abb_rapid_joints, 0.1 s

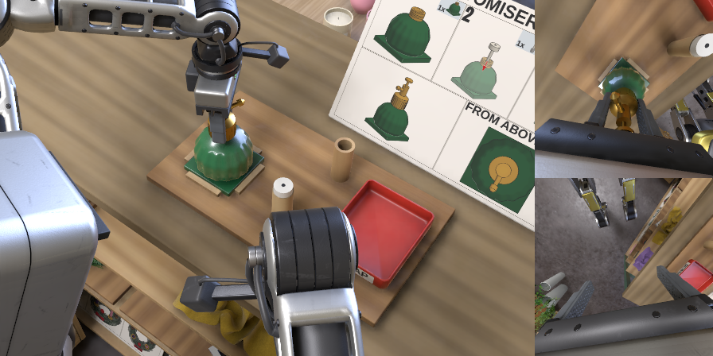R joints 117 6 -69 83 -64 115 -92, 341 19 261, 0 0 -100, 0 100 0, 110. L joints 11 129 -19 105 -54 77 -17, 318 474 119, 0 0 -100, -30 -95 0, 42. Torso joints 344. Camera 267 -225 883, 11 60 -79, 99 -16 1
T_ROB_R: MoveAbsJ [117.1,6.3,-68.6,82.7,-63.7,115.2,-92.5], vmax, fine, tool0;
T_ROB_R: g_MoveTo 110.0;
T_ROB_L: MoveAbsJ [11.3,128.9,-18.9,104.9,-53.7,77.1,-17.4], vmax, fine, tool0;
T_ROB_L: g_MoveTo 41.8;
Set_torso [343.8];

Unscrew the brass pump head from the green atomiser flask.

T_ROB_L: MoveAbsJ [9.0,132.6,-20.4,104.7,-49.8,74.4,6.3], vmax, fine, tool0;
T_ROB_L: g_MoveTo 31.7;
